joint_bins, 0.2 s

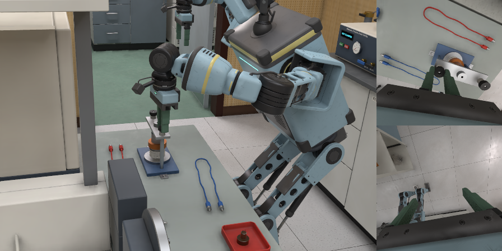R joints 60 115 -6 127 123 -96 31, 305 -422 215, 0 0 -100, 0 -100 0, 110. L joints 132 45 -87 79 -84 103 -140, 586 322 153, 0 0 -100, 9 -100 1, 23. Torso joints 356. Base. Camera 901 1500 716, -29 -86 -42, -95 30 4

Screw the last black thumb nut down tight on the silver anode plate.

128 127 126 129 127 129 128 255 125 128 131 129 126 129 64 77 129 128 128 128
